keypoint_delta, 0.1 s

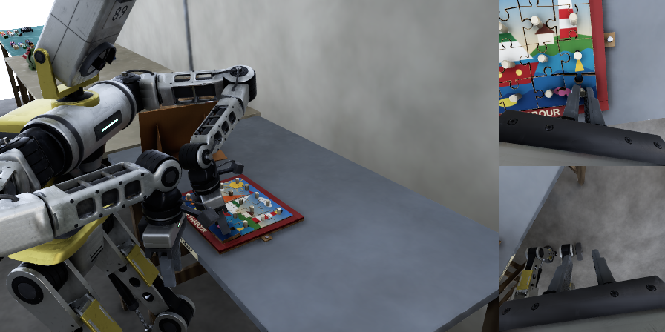R -164 550 689, 0 100 0, -10 0 -99, 34. L -89 649 983, 25 97 6, 24 0 -97, 10. Base. Camera 1486, -2 44 90, 100 4 0

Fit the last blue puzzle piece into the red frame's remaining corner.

R500500500 L501502499498500510503500490 B500500500
